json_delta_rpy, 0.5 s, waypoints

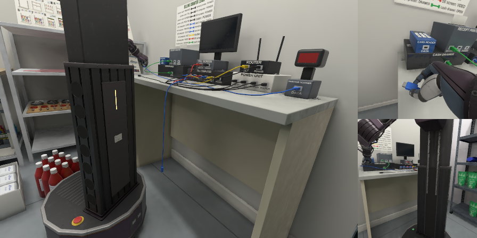R 106 -603 923, 24 -47 -85, -90 -44 -1, 5, tips 13 27 104, 14 51 106, 5 38 53, -9 35 47, -18 35 43. Base. Camera -684 530 939, 36 -88 -31, -92 -40 6

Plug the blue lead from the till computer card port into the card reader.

{"arm": {"position": {"x": -29.8, "y": -5.4, "z": 30.4}, "rotation": {"roll": 0.0, "pitch": 0.2, "yaw": -22.4}, "grip": 0.00, "thumb": {"thumb_x": 3.8, "thumb_y": 17.0, "thumb_z": -6.0}, "index": {"index_x": 2.3, "index_y": -17.8, "index_z": -7.0}, "middle": {"middle_x": 0.0, "middle_y": 0.0, "middle_z": -0.1}, "ring": {"ring_x": -0.3, "ring_y": 0.2, "ring_z": -0.2}, "little": {"little_x": 0.5, "little_y": -0.7, "little_z": 0.6}}, "base": {"forward": -0.1, "left": -0.1, "turn_left": 0.0}}
